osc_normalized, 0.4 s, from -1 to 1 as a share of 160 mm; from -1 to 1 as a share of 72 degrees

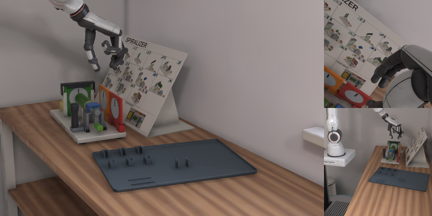R 592 137 1076, 7 0 -100, 100 6 7, 39, tips 21 36 176, 34 97 178, 9 97 178, -14 57 93, -30 56 84. Base. Camera 9 -1522 1450, 42 86 -29, 90 -43 2

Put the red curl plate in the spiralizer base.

done
